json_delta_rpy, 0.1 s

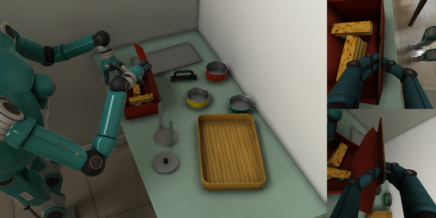R 570 51 1021, 59 72 -37, 54 -1 84, 0, tips 0 -8 145, 12 8 147, -12 5 145. L 461 171 836, 12 -51 -85, -99 2 -16, 0, tips 0 7 145, 12 -8 147, -12 -7 146. Base. Camera 291 -1271 2151, 18 68 -71, 96 -28 -2

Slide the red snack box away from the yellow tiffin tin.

{"right": {"position": {"x": 0.8, "y": 0.9, "z": -0.4}, "rotation": {"roll": -0.3, "pitch": -4.0, "yaw": 0.1}}}
